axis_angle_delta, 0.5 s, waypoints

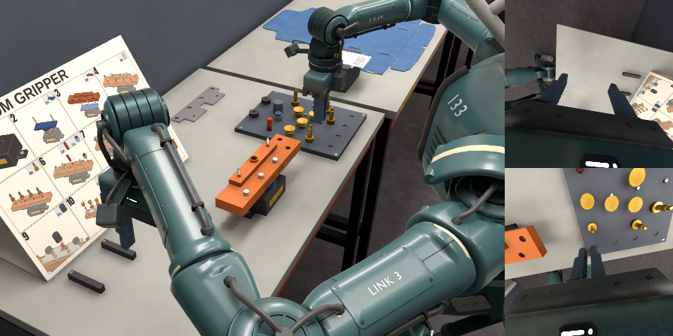R 413 -211 82, 0 0 -100, 0 -100 0, 9. L 435 362 171, 1 2 -100, 100 -2 1, 76. Base. Camera 75 758 699, 37 -71 -60, -89 -46 0

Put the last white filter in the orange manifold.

right position: 1.7 10.9 2.1; rotation: 0.98 0.19 -0.04 0.2; gripper: 0.6
left position: 0.0 0.0 0.0; rotation: -0.86 -0.51 0.03 0.3
base: 0.0 0.0 0.0
